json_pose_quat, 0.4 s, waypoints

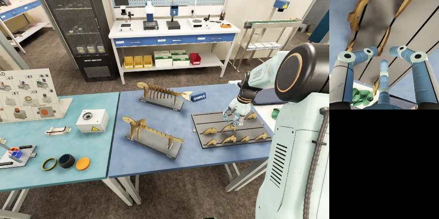R 461 -227 78, -4 1 -100, 100 -3 -4, 25, tips 0 -22 146, 18 10 147, -17 10 147. Base. Camera 52 199 662, 68 -10 -73, -14 -99 0
{"arm": {"position": [0.461, -0.227, 0.078], "rotation": [0.016, -0.716, -0.697, 0.012], "gripper": 0.025, "thumb": [0.000, -0.022, 0.146], "index": [0.018, 0.010, 0.147], "middle": [-0.017, 0.010, 0.147]}, "base": [0.000, 0.000, 0.000]}

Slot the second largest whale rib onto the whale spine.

{"arm": {"position": [0.462, -0.227, 0.074], "rotation": [0.015, -0.716, -0.698, 0.011], "gripper": 0.010, "thumb": [0.000, -0.015, 0.147], "index": [0.011, 0.007, 0.147], "middle": [-0.009, 0.005, 0.147]}}
